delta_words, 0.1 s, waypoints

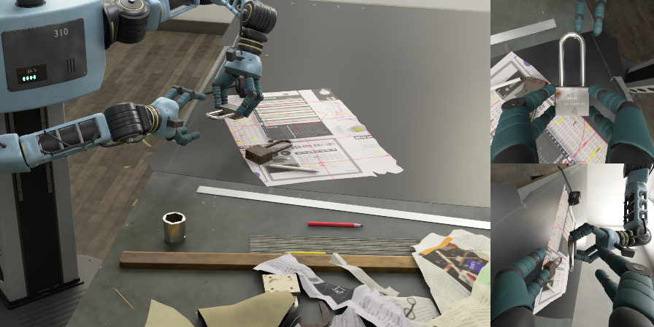R -105 764 1680, 58 26 77, 15 -97 21, 72, tips 19 -44 131, 19 44 131, -19 44 131, -19 -44 131. L -13 788 1777, -26 88 -41, -86 -1 51, 43, tips 19 29 130, 19 -30 131, -19 -30 131, -19 30 131. Camera 889, 1 47 88, 100 -2 0

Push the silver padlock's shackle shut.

R left 23 up 11 near 30 tipaway 0 open 1t500500500i500501500m500501500r500499500 L right 54 down 13 away 35 tipaway 4 ccw 14 tipright 1 close 15t500474491i500539482m500539482r500461483
